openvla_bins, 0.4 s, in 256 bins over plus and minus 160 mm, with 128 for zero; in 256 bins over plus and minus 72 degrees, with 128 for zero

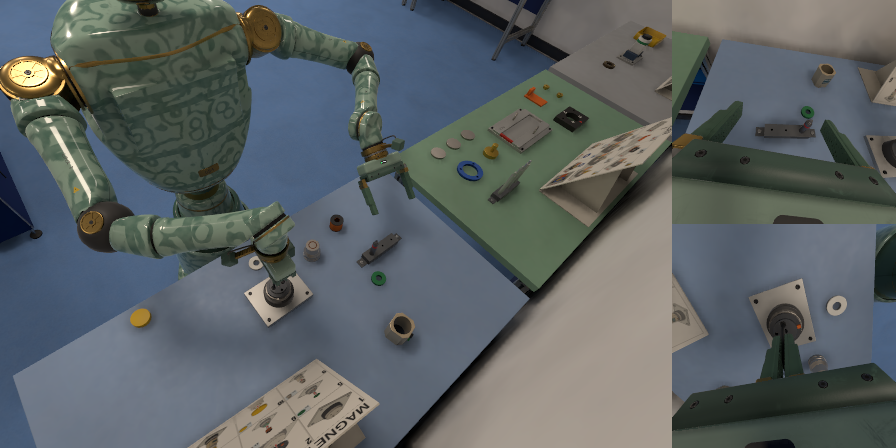R -140 120 791, -10 56 82, -57 -71 42, 4. L 150 -57 904, 36 93 10, -86 37 -36, 110. Base. Camera 855, 10 -56 -82

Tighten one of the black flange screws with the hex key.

128 129 128 128 128 128 71 128 128 128 128 128 128 254 128 128 128
